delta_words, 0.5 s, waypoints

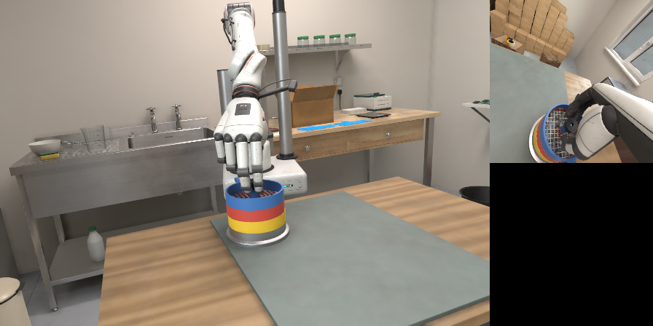R 4 242 760, 0 100 1, -18 1 -98, 42, tips 21 35 176, 34 99 178, 9 98 178, -14 57 94, -30 55 85. Base. Camera 379, -2 25 97, 100 8 0

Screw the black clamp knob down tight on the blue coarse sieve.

R left 2 up 1 ccw 31 tipright 1 open 1t500500500m500499500r500500500l500500500 B500500500
